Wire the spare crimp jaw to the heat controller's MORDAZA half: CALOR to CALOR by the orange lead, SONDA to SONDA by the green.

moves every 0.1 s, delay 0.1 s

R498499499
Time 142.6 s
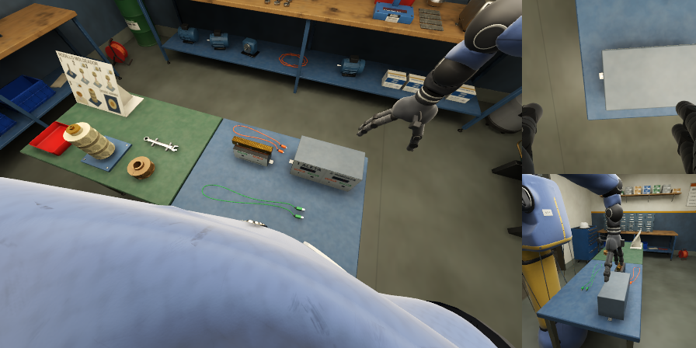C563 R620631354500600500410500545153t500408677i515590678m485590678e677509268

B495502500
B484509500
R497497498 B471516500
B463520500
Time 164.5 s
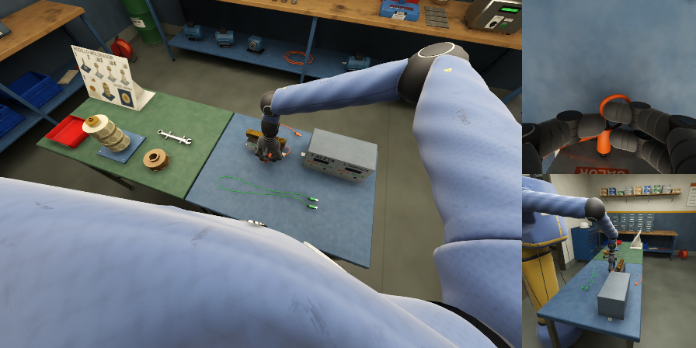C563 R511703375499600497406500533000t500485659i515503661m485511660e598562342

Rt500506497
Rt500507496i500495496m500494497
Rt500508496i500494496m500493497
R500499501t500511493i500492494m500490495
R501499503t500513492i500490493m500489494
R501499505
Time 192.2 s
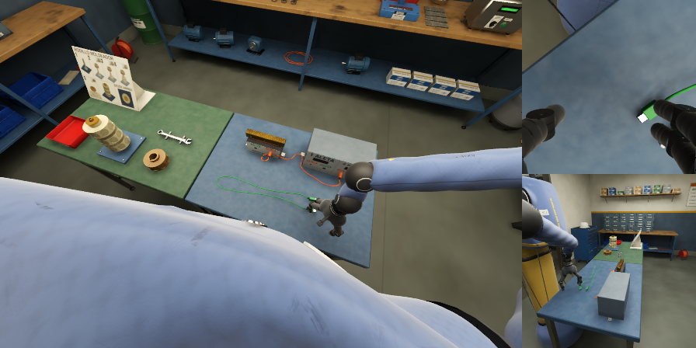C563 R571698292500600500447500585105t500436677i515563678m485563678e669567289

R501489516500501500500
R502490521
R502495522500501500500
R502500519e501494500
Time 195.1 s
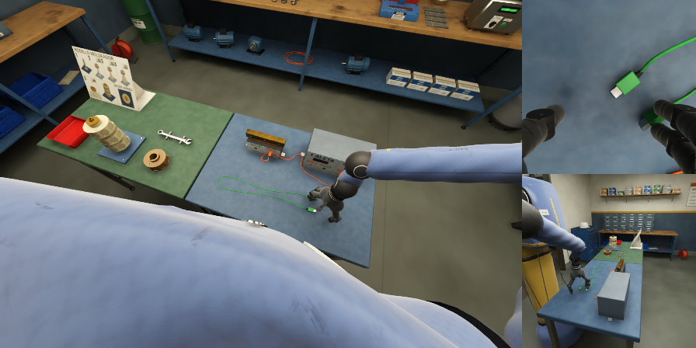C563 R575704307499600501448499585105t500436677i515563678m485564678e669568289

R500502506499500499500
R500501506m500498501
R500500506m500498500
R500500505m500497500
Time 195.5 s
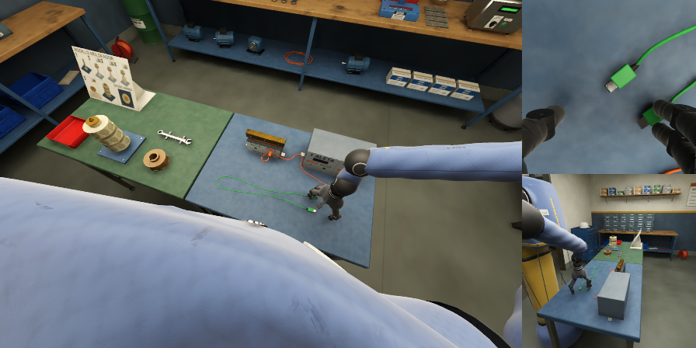C563 R575705310500600501448499585105t500436677i515562678m485565679e669568289

R500501505i500502501
R500501505i500502501
R500500504i500502500m500500499
hold
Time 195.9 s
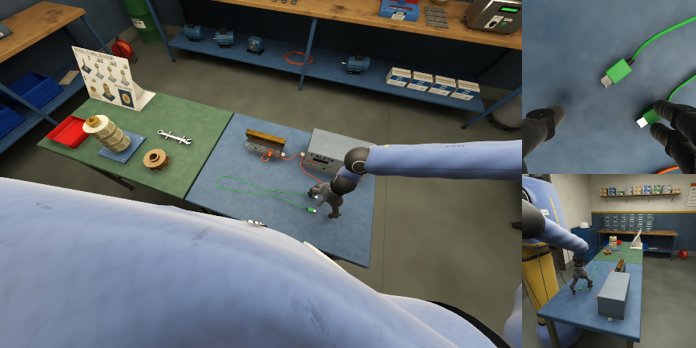C563 R576706312500600500448500585105t500436677i515563678m485562679e668568290

R499499501
R498497501m500501500
R498493500
R499488500
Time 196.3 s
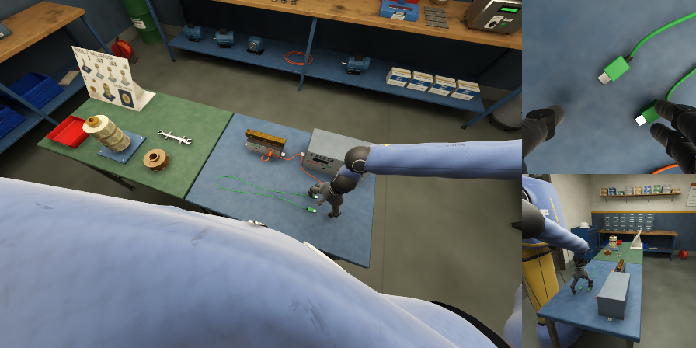C563 R576705313500600500448500585105t500436677i515564678m485563678e668568290

R499483500i500499500e504486499
R499481499e502485500
R498487499
hold
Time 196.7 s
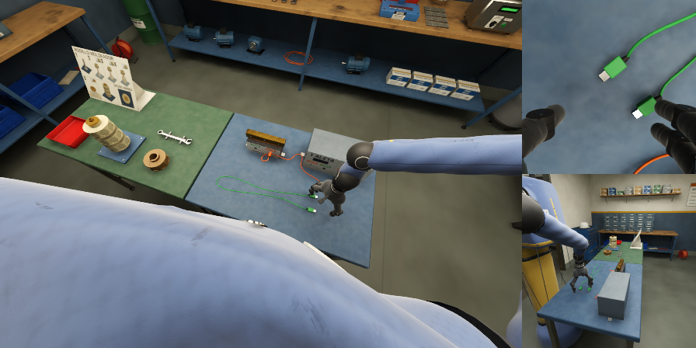C563 R576699313500600500448500585106t500436677i515564678m485563678e669563290

R499499500
hold
Rt500504500i500496500m500496500
R496499502500503500500t500511500i500488500m500488500
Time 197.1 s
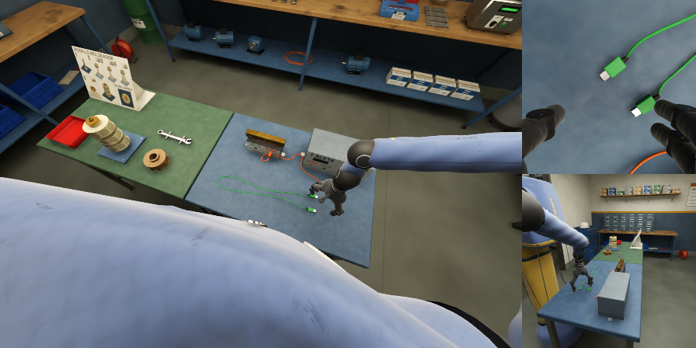C563 R576698313500600500448500585105t500436677i515563678m485563678e669562291

R493499505500507500500t500511500i500488500m500488500
R492499507500509500500t500508500i500488500m500488500
R492499507500510500500t500504499i500488493m500488493
R492500506500511500500t500504500i500488489m500488489
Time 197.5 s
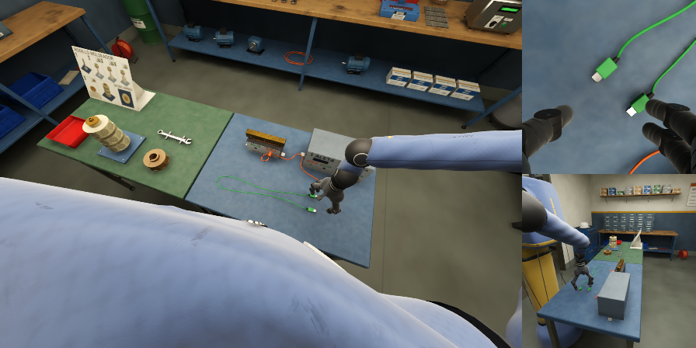C563 R574698315500600500455500589083t500446677i515551678m485551678e667563292

R492501506500513500500t500507496i500487484m500487484
R493501506500513500500t500511489i500489488m500489488
R493501507500513500500t500512485i500489493m500489493e495502505
R493502507500514499500t500512486i500497498m500497498
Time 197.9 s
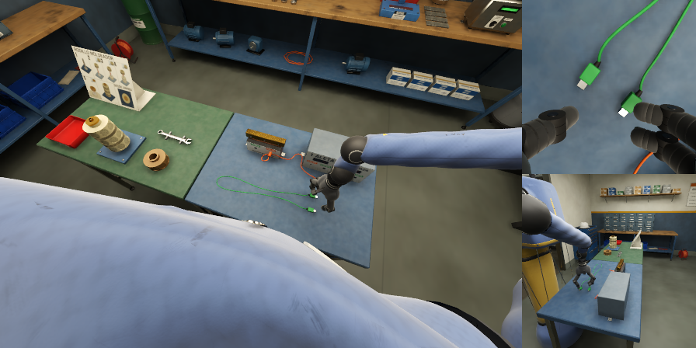C563 R571699318500600500472500596057t500455672i515534662m485534662e665565294

R493502506500514499500t500509492i500495500m500495500
R493503505500514500500t500506497i500497500m500497500
R493503506501513500500t500505499
R493503506501512500500t500497502i500497499m500497499
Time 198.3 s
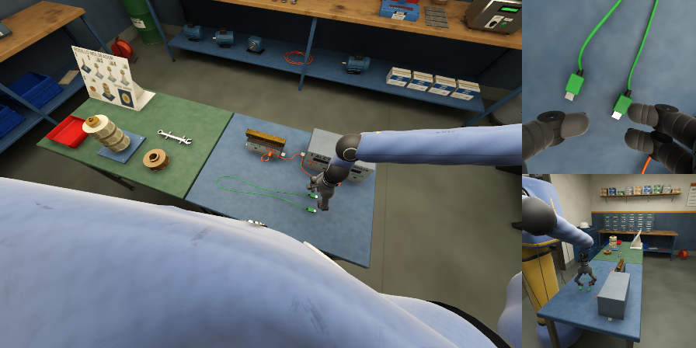C563 R569700320500600499493501600037t500468659i515528660m485527660e663567297

R493503505500512500500t500503500i500499500m500499500
R493503505500511500500m500501500
R494504505500510500500i500501500m500501500
R494504505500509500500e496504503
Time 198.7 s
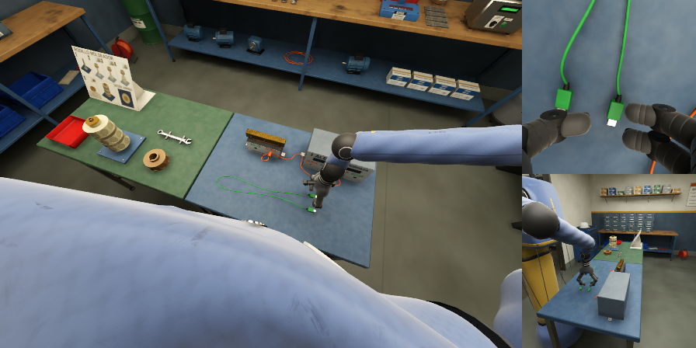C563 R566702323500600500510500599033t500471659i515526660m485526660e661570299

R494504505500507500500
R494504505
R494504504
R496502503
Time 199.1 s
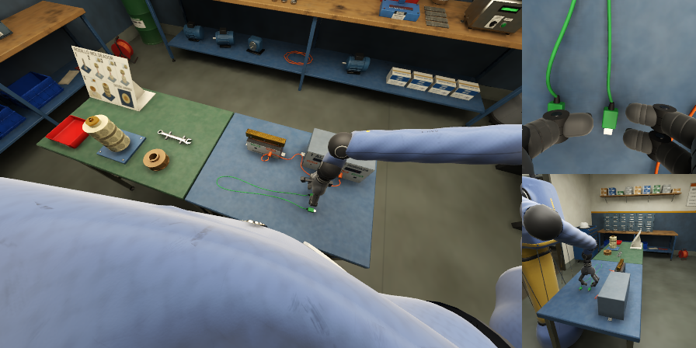C563 R564704325500600499520501598032t500472659i515527660m485526660e659572301

hold
hold
hold
R499505499502500503500
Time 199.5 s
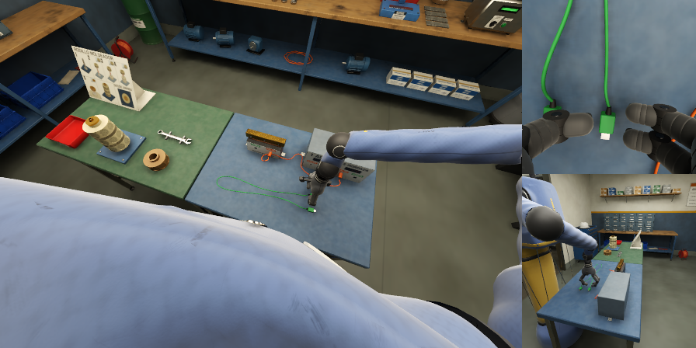C563 R564705326500600500520500598032t500472659i515527660m485526660e658572301

R499511499503500507500
R499514498502500507500
R500513498502500505500
R499510500
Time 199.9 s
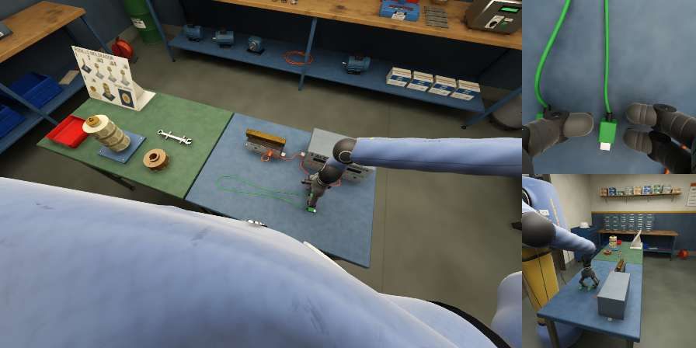C563 R563710326492600502520499598032t500472659i515527660m485526660e663577295

R498507500
R498503500
hold
R499499499
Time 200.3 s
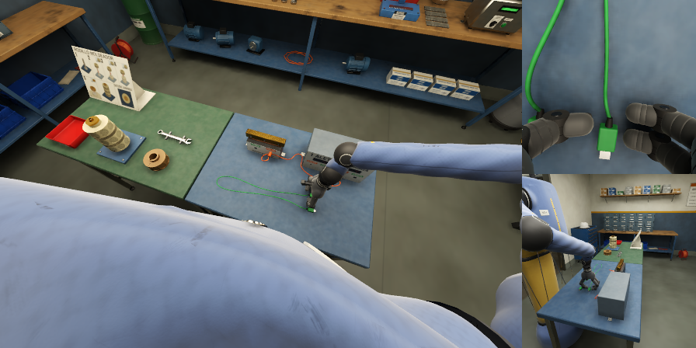C563 R563713326491600503520499598032t500472659i515527660m485526660e664580292

hold
Rt500504500i500496500m500496500
Ri500495500m500495500
Rt500504500i500495500m500495500
